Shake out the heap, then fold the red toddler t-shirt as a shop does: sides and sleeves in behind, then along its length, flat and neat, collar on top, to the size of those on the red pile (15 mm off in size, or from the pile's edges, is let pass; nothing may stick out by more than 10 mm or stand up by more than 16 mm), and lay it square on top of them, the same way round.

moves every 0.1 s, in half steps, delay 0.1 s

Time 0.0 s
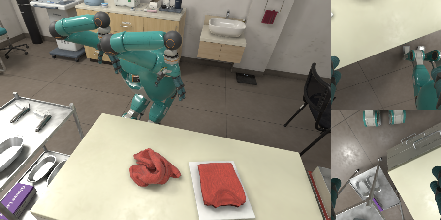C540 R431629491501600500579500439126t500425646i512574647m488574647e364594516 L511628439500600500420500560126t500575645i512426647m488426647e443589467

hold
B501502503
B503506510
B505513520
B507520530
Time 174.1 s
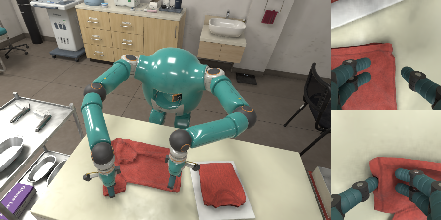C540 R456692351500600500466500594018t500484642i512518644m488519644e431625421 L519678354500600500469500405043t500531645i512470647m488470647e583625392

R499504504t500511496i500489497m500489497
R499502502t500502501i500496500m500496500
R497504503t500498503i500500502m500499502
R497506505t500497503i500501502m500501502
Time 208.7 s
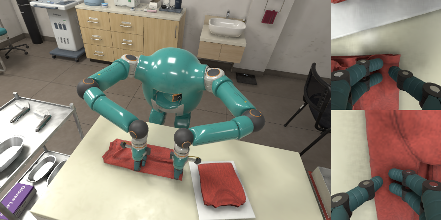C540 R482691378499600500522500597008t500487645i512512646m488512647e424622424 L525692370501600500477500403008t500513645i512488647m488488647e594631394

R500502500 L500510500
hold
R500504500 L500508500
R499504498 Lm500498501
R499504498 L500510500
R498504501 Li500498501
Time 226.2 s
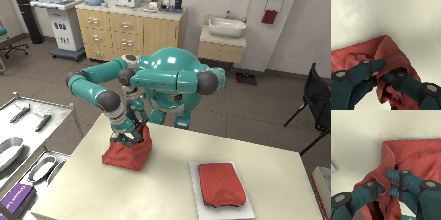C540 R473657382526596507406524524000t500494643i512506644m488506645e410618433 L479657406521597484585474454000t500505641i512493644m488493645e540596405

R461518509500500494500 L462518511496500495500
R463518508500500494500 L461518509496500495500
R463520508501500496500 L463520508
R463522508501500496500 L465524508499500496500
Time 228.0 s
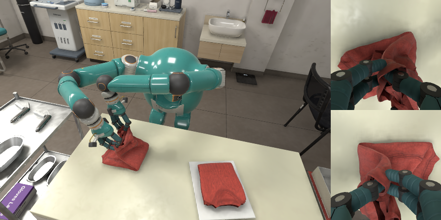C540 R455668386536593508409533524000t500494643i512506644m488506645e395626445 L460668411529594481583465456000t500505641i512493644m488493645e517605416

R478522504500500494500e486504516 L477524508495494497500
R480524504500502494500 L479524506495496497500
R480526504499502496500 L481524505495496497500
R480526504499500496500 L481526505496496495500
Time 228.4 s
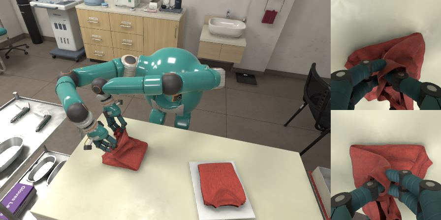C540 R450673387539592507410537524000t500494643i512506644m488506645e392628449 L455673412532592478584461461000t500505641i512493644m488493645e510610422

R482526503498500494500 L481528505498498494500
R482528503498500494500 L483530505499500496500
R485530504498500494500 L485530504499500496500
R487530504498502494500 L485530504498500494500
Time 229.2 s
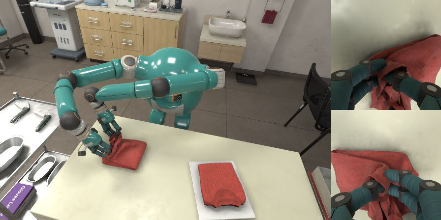C540 R444684389546589505413544524000t500494643i512506644m488506644e388633455 L449684414540589477581454464000t500505641i512493644m488493645e499622434

hold
hold
hold
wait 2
R494502502500498506500 L497502505505504503500
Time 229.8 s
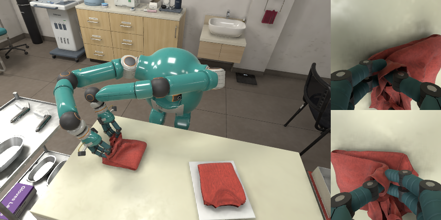C540 R444684388546589505413544524000t500494643i512506644m488506644e388633455 L449684414539589477581455464000t500505641i512493644m488493645e500622433

R488504501501498510500t500517490i500487494m500487493 L492504509508508506500t500486492i500513494m500513494
R484504502501498512500t500502498i500500499m500500499 L488504510507506510500t500500499i500501499m500501499
R480504504502500514500t500493502i500507502m500507502 L482504509506502513500t500510503i500493501m500493501
R476504505504500515500t500486503i500513502m500514502 L479504508504500513500t500516504i500488502m500488502
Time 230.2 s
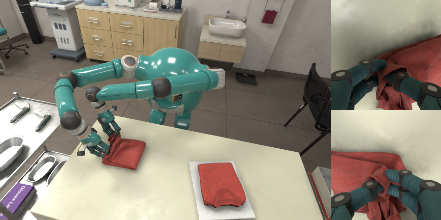C540 R441685389539592506410537523000t500493643i512507644m488507645e388632454 L447685415533592479582461459000t500506642i512492645m488492645e501621431

R476504505504498515500t500484503i500513502m500514502 L477504507504500513500t500516504i500487502m500487502
R478502504504498513500t500491501i500508501m500508501 L478502504502502516500t500508502i500493501m500493501
R479502506504500513500t500498500i500503500 L478502504502502516500t500502500
R477502507504500513500 L477502507504500513500
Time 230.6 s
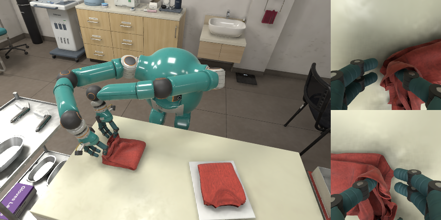C540 R436686390529595509406526523024t500479646i512519647m488520647e389631454 L442686417523596481586471457024t500521646i512480646m488480647e502620430

R474502505501498512500m500499500 L474502505503500512500
R474500505501498512500 L474502505503500510500
R476500505503498510500 L477500507501500510500m500501500
R484498502503500510500i500499500 L483498505501502510500t500497499i500503499m500503499
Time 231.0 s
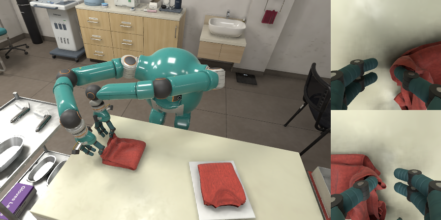C540 R430686391520597511404517523023t500480645i512520646m488519647e388630454 L436686418515598483588479457023t500521645i512480646m488480647e502620430

R490494503503500510500t500502500i500498500m500499500 L490492501503502510500t500498500i500502500m500502500
R497484503502498508500t500504499m500497499 L496482499503500510500t500496499i500503499m500503499
R498474501502498508500t500502500i500498500m500498500 L498474501502500508500t500499501i500501501m500501501
R502472499502500506500t500504499i500498499m500497499 L500474500502502506500t500497499i500502499m500503499
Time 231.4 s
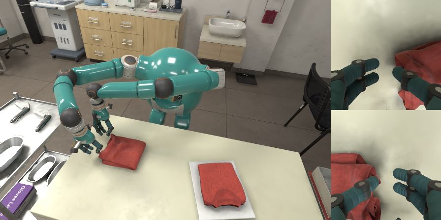C540 R428684392514598513403511522019t500482645i512518646m488517646e389628453 L434684418507599484589486456018t500518645i512483646m488483646e503619428

R504476499502500506500t500501500i500498500m500499500 L502476499501500504500t500500501i500501501m500501501
R506478498t500503499m500498499 L506478498501500504500t500497499i500502499m500503499
R510480497501500504500t500500501m500499501 L512480497501500504500t500500501i500501501m500500501
R513482496501500504500t500502500i500499500m500498500 L515480496501500504500t500498499i500502499m500502499
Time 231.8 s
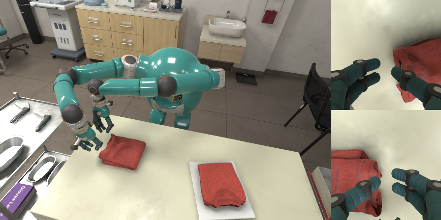C540 R429679392510598514403507522014t500484645i512516646m488516646e390626451 L435679418504599485589490455014t500516645i512484646m488485646e506615425

R517482495501500504500t500500501m500499501 L517480495501500504500t500500501i500501501m500500501
R522484496501500504500t500503499i500498499m500498499 L519482495501500504500t500498499i500501499m500502499
R522484496t500499500i500499500m500500501 L521484494t500495499i500503499m500504499
R513490496501500502500m500501500 L513490496501500502500t500501500i500500501m500500501
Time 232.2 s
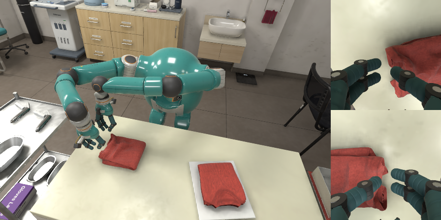C540 R433675391507599515403504523012t500486645i512515646m488514646e393624448 L439675417501599486589493455012t500515645i512486646m488486646e511611420

Ri500500501m500501500 Lt500502501i500499501m500499501
hold
hold
R527502492498500501500e513492486 L521500492i500501500m500501500
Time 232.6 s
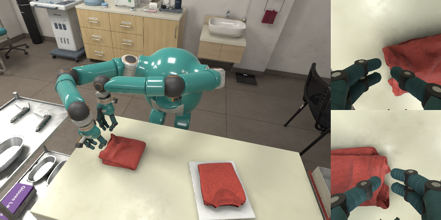C540 R434674390506599515403503523014t500484645i512515647m488515646e394624447 L440674417500599486589494455013t500515645i512485647m488486647e513609418

R554502487497500503500t500503499i500497499m500498499 L541500484502502501500
R568502483t500502500i500498500m500498500 L548502480t500497499i500503499m500504499
R564508484499500502500t500504499i500496499m500497499 L547504482502502501500t500498500i500502500m500502500
R560508483497500503500t500501501i500499501m500498501 L545502481502502501500t500496499i500503499m500503499
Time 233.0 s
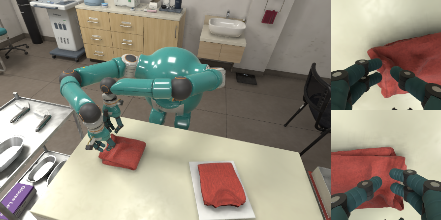C540 R445674387505599514403502522010t500486645i512513646m488514646e398623442 L448674414499599487589495454010t500514645i512487646m488488647e520608412

R560508485497498503500t500504499i500496499m500497499 L546504481505502503500t500499500i500501500m500499500
R564512484t500510496i500492497m500492497 L552508479m500499500
R566518483t500499500i500501500m500500501 L554512478t500501501
R560524485t500496502i500503501 L550518479
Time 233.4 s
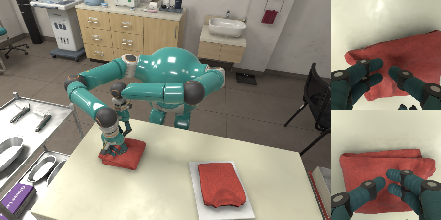C540 R459677384503599512402500522000t500493643i512508645m488508644e407625434 L459676410497599490588497453007t500513645i512488646m488488646e531607405

R551530488m500504502 L543524482
R533544493 L529530485
R517552495 L516530491
R506534498 L507520496
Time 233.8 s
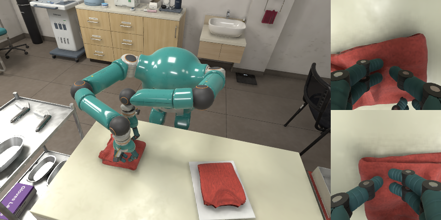C540 R468685382503599512402500522007t500487645i512511646m488512647e414629429 L467681406498599490588497453008t500513646i512488646m488488646e540609400

hold
hold
hold
hold
R500504500
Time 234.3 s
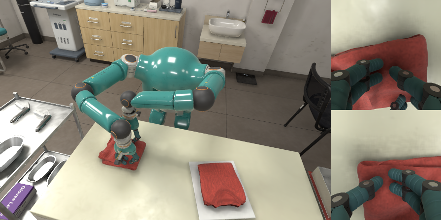C540 R469688382503599512402500522007t500487645i512512646m488512647e415631429 L468683406498599490588497453008t500513646i512488646m488488646e541610399

R500508500
R500510500
R500508500
R501508502
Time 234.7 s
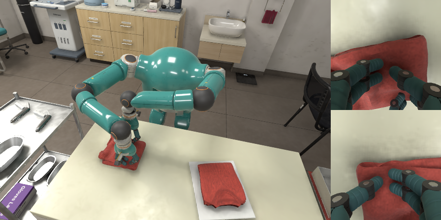C540 R469689382503599512402500522007t500487645i512512646m488512647e415632429 L468683406498599490588497453008t500513646i512488646m488488646e540610399

R501508502
R500508500t500499500
R500508500
R501508502i500501501
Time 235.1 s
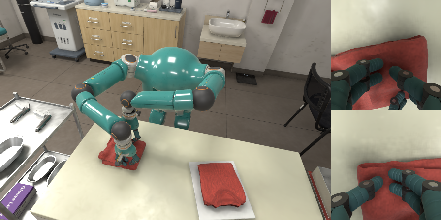C540 R469690382503599512402500522007t500488645i512511646m488512647e415632429 L468683406498599490588497453008t500513646i512488646m488488646e540610399

hold
hold
Rt500498501
R501508502
Ri500502501
Rt500498501
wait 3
L494510502
L488520501
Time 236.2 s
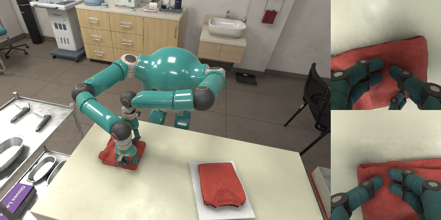C540 R469690382503599512402500522007t500487645i512512646m488512646e415632429 L467683406498599490588497453008t500513646i512488646m488488646e540610399

Ri500502501 L486518502
L486512502
Ri500503501 L482508503
Rt500497501m500501500 L481504505
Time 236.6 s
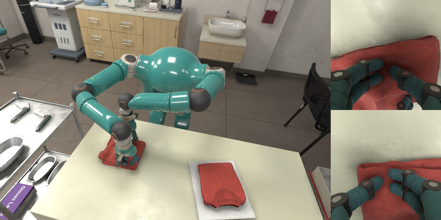C540 R469690382503599512402500522007t500487645i512512646m488512646e415632429 L464686407498599490588497453008t500513646i512488646m488488646e537612400

Rt500497502 L478500504
L477500507
Rm500501501 L475502507
Ri500503502 L475502507
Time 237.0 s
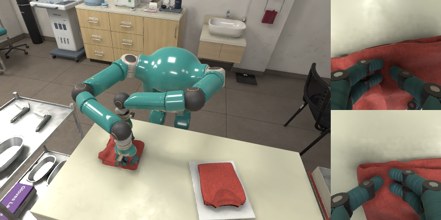C540 R469690382503599512402500522008t500487646i512512646m488512646e415632429 L459687408498599490588497453008t500514646i512488646m488488646e533613402

L477500507
L477500507
L477502508
Rt500496501 L477502508
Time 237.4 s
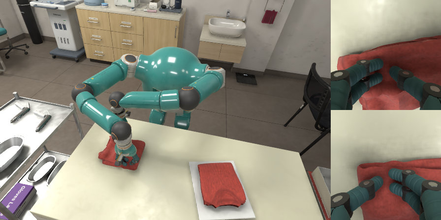C540 R469690382503599512402500522008t500487646i512512647m488512647e415632429 L454687410498599490588497453008t500514646i512488646m488488646e528614405

L477500508
L477500508
Ri500503501 L480502510
L479502508
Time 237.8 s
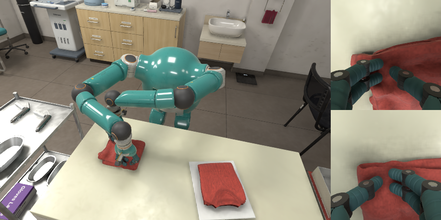C540 R469690382503599512402500522008t500487646i512512647m488512647e415632429 L449687412498599490588497453008t500514646i512488646m488488646e523615408

L480502510
L480502510
L480502510
L480502510
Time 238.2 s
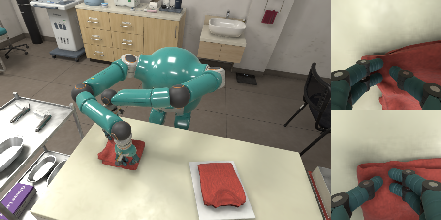C540 R469690382503599512402500522008t500487646i512512647m488512647e415632429 L445687414498599490588497453008t500514646i512488646m488488646e519616411

L488502508
hold
Lt500499499
hold
Rt500496500 Lt500498499
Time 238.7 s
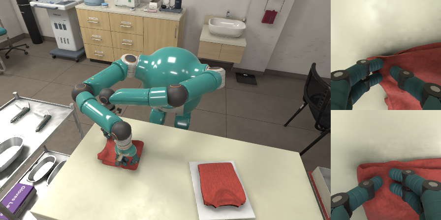C540 R469690382503599512402500522008t500487645i512512647m488512647e415632429 L443688415498599489588497453009t500514645i512488646m488488646e517617413

hold
Rt500496501
R498494501500502500500i500504501 L500502500
R496470501t500498501i500501501m500499500 L499504498
R494460502t500503499i500497499m500496499 L499504498
R490466501502500499500t500507498i500493498m500494498 L500504500t500498500
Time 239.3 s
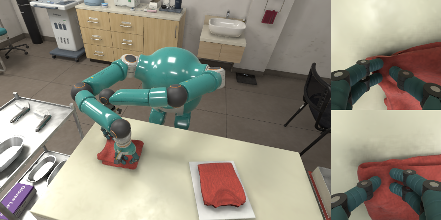C540 R468686382503599511403500523011t500485646i512513647m488512647e414631429 L443688415498599490588497453008t500513645i512488646m488488646e517617412

R476480505t500502500i500499500m500501500 Lt500499500
R463486508502500501500t500499501 Lt500501500
R451490512504500501500 Lt500501500
R444492514i500502500 L500502500
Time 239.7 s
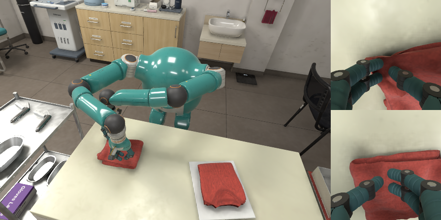C540 R462682383503599513403500523006t500488645i512511647m488511646e411628431 L443688415498599490588497453008t500513645i512488646m488488646e517617412

R442494514502500499500
R444498514502500499500
R446502515502500499500 L500502500
R446506515
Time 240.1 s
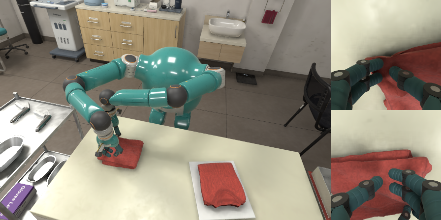C540 R450681386503599515403500523008t500487646i512512647m488512647e403627437 L443689415498599490588497453008t500513645i512488646m488488646e517618412

R450514514 L500502500
R458520512 L500502500
R471528508 L500504500
R484540502
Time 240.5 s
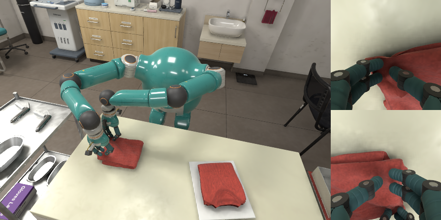C540 R439684389503599515403500523008t500487646i512512647m488512647e397628443 L443689415498599490588497453008t500513645i512488646m488488646e517618412

R494534502
R500516500
hold
hold
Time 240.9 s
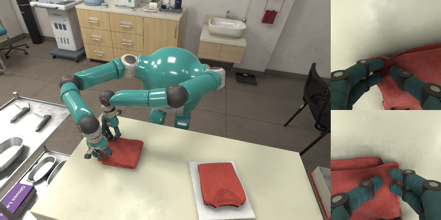C540 R438690390503599515403500523008t500487646i512512647m488512647e396631444 L443689415498599490588497453008t500513645i512488646m488488646e517618412

hold
R500502500 L500502500
R500506500 L500506500
R501508502 L500508500
R501510502 L499508498
R501510502 L499508498
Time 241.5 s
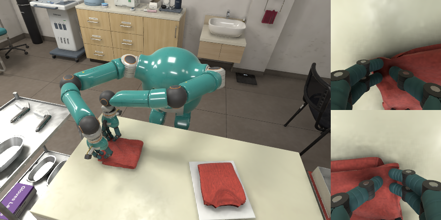C540 R438690390503599515403500523008t500487646i512512646m488512647e396631444 L443690415498599490588497453008t500513645i512488646m488488646e517618412

R501510502 L500508500
L498508501
R498510501502500499500 L498508499
Lt500499501
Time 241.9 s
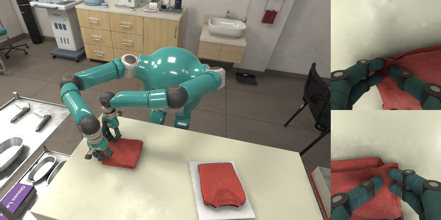C540 R438691390503599515403500523007t500488645i512512646m488512647e396632444 L443691415498599489588497453008t500513645i512488646m488488646e516619412

Rt500498501
Ri500501501
L499508498m500499501
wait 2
Lt500501500
hold
Rt500498501 Lm500498501
Ri500501502
hold
Rt500497501i500502501m500501500 L499506498t500502500i500499500m500497500
R501494502t500496501i500503501m500502500 L501488498
R502468501 L504460499502502499500t500503501m500496501
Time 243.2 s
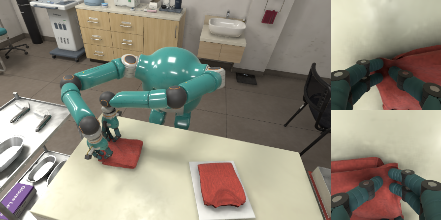C540 R438691390503599515403500523007t500487645i512511647m488512647e396632444 L443692415498599489588497453008t500513645i512488646m488488646e516619413

R512452497501500502500t500494500i500506500m500504500 L512446497502504501500t500504501i500497501m500496501
R523454493499500504500t500499500i500501500m500501500 L522452496501504504500t500501500i500498500m500499500
R541464490500498508500t500498499i500504499m500504500 L538464489500506506500t500504499i500495500m500497499
R557470488502498508500t500501499i500500499m500501500 L557470482502508508500t500500499i500499500m500501500
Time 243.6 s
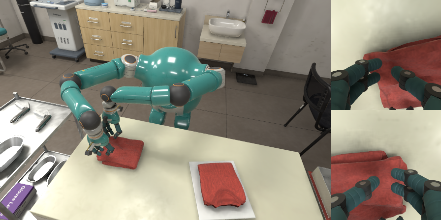C540 R441683389502599515403498523016t500482646i512516647m488515647e398628443 L445682414496599490587499451014t500516646i512486647m488484647e520614410

R568478485500500508500t500496500i500505500m500505500 L569478478502508508500t500505500i500494500m500495500
R571488486501500510500t500499500i500501500m500501500 L569488480502506508500t500501500i500498500m500499500
R569496487501498510500t500495500i500505500m500506500e557484459 L566494483503506510500t500506500i500494500m500494500
R567500485499498511500t500499500i500501500m500501500e558480463 L566500483503504510500t500501500i500499500m500499500
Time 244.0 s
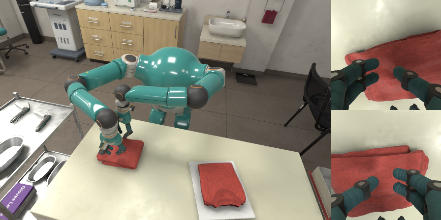C540 R455678386495599516403491522021t500480645i512518647m488518647e408626433 L459677410490599492584504446021t500519645i512482646m488482647e537609401

R565502488498500513500t500494500i500506500m500506500e564478463 L566504483503504512500t500506500i500494500m500494500
R565506488500500515500t500499500i500501500m500501500e568472468 L564506484503504512500t500501500i500499500m500499500
R563512486499500511500t500496500i500505500m500504500e567484471 L560512485501504510500t500504500i500496500m500495500
R559520487500500506500i500503500m500503500e558498477 L558520486m500497500
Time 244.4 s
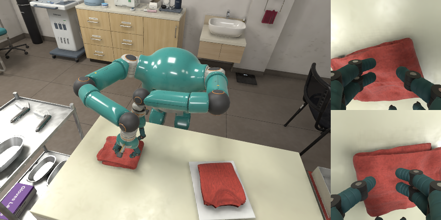C540 R469678384485598516404482521029t500476645i512522647m488522647e422621425 L473678407480598494581513444029t500524645i512478647m488478647e556610395

R541518490e541506484 L540518489501500502500
hold
R502504499
L498498501
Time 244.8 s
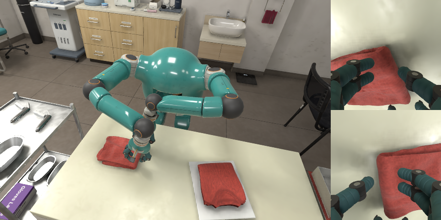C540 R478681382482597516405479521034t500474645i512525647m488525647e431621422 L482681405477597495581516443034t500526645i512475647m488475647e567612393

hold
hold
R498500501499498502500t500498500i500502500m500502500 L498502501502498501500t500502500i500497500m500498500
R496500501t500496500i500504500m500504500 L498502499505494503500t500504500i500496500m500496500
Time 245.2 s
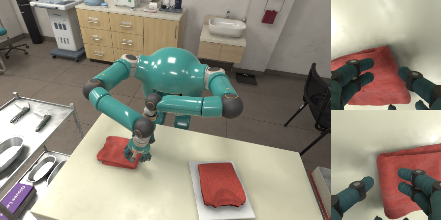C540 R478681382482597515405479521034t500474645i512525647m488525647e431621422 L482681405478597495581515443034t500526645i512475647m488475647e566612393

R496502501501498502500 L498504499505492505500t500504500i500496500m500496500
R494504502t500497500i500503500m500503500 L498506499505490505500t500504500i500497500m500496500
R496506501501498502500t500497500i500503500m500503500 L496506499505492503500t500503500i500497500m500497500
R496508501501498504500t500496500i500504500m500504500 L496506499503492503500t500504500i500496500m500496500
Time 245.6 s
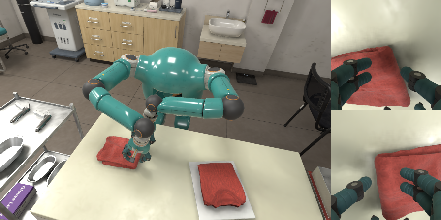C540 R477682382481597515405478520041t500470646i512529647m488529647e431621422 L481682405475597497583520448042t500530645i512471647m488471647e568614393

R496508501 L496510501504492505500i500496500m500496500
R496510501501500502500t500497500i500503500m500503500 L498512499505492503500t500503500i500496500m500496500
R496514501 L496514499502494501500
R496518501t500498500i500502500m500502500 L496518501500496500500t500502500i500498500
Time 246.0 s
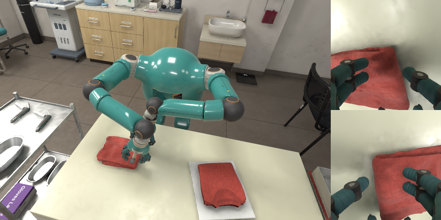C540 R476684382478596515405476519049t500467645i512532647m488532647e431622421 L480684405473596499586523454050t500534645i512467647m488467647e568616392

R496522501499500498500 L497524503499498498500e486496502
R496526501499500496500t500501500i500499500m500499500 L493530506499500496500t500499500i500501500m500501500e471440515
R498522501t500501500i500499500m500499500 L496522501499500498500t500499500e471422521
R500510500500500500500 L503506495i500501500e493460510
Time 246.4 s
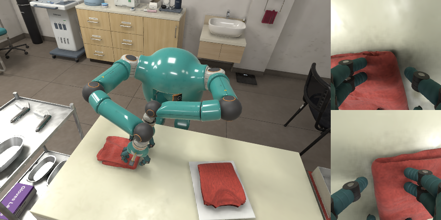C540 R475689382480597515405477519051t500465645i512534647m488534647e430625422 L479689405474597498587522455053t500535645i512466647m488466647e564612393

R506502498499500504500t500502500i500498500m500498500 L508502498503500503500t500498500i500502500m500502500e511492501
R506502498t500507499i500495499m500495499 L508502498t500493499i500505499m500506499e514502498
R504502499501498504500t500504499i500497499m500497499 L506500498501500504500t500498500i500502500m500502500
R504498499t500510498i500491499m500492499 L502498499501500504500t500492499i500507499m500507499
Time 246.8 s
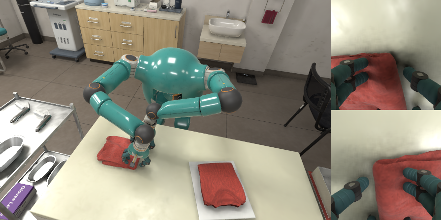C540 R476690382478596515405475519046t500468645i512531647m488531647e431625421 L480690405473596499586524456048t500532645i512468647m488468647e564607395

R506500498501500504500t500514497i500488498m500489498 L504502499501500504500t500499500i500502500m500502500
R504500499501500504500t500498501i500501501m500501501 L504500499501502504500t500495499i500504499m500504499
R504500499501500504500t500501501i500499500m500498500 L504500499t500500501i500501501m500501501
R504500499501500504500t500495502i500502501m500501501 L504500499503500503500t500497500i500503500m500503500
